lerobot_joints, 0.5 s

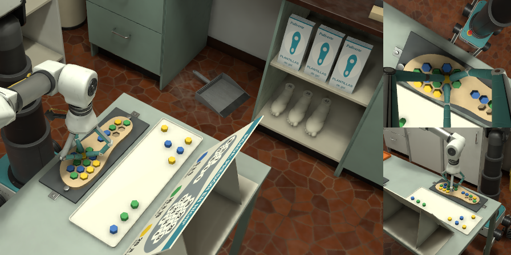R joints 72 37 -122 127 51 -71 12, 344 -97 4, 0 -5 -100, 0 100 -5, 13, tips 0 -13 166, 11 6 167, -12 7 166. Torso joints 478. Camera 979 -755 1143, -29 61 -74, 86 51 9
{"j1.pos": 72.1, "j2.pos": 36.9, "j3.pos": -122.1, "j4.pos": 126.9, "j5.pos": 50.7, "j6.pos": -70.6, "j7.pos": 12.4, "grip.pos": 7, "thumb_x.pos": 0.0, "thumb_y.pos": -12.6, "thumb_z.pos": 166.0, "index_x.pos": 11.1, "index_y.pos": 6.3, "index_z.pos": 166.6, "middle_x.pos": -11.5, "middle_y.pos": 6.5, "middle_z.pos": 166.5, "t1.pos": 477.6}

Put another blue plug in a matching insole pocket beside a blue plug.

{"j1.pos": 75.2, "j2.pos": 31.7, "j3.pos": -121.3, "j4.pos": 123.4, "j5.pos": 55.4, "j6.pos": -69.8, "j7.pos": 6.1, "grip.pos": 18, "thumb_x.pos": 0.0, "thumb_y.pos": -21.3, "thumb_z.pos": 167.1, "index_x.pos": 18.9, "index_y.pos": 11.0, "index_z.pos": 167.7, "middle_x.pos": -19.4, "middle_y.pos": 11.2, "middle_z.pos": 167.6, "t1.pos": 478.5}
